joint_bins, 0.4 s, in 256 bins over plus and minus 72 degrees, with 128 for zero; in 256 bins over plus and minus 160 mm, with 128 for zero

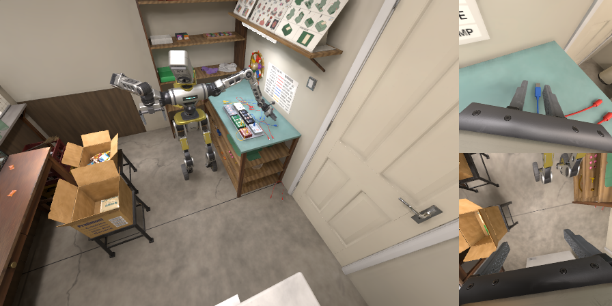R joints -16 134 39 99 -45 96 -147, 370 -283 1192, 0 0 -100, 0 100 0, 110. L joints -12 115 -62 91 -35 -23 3, 275 740 873, 51 57 -64, 75 -66 0, 32. Torso joints 396. Base. Camera 1380 -213 1882, -62 27 -73, 38 92 2

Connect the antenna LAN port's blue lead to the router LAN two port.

128 128 128 128 128 128 128 255 122 125 135 125 133 129 123 75 128 128 128 128
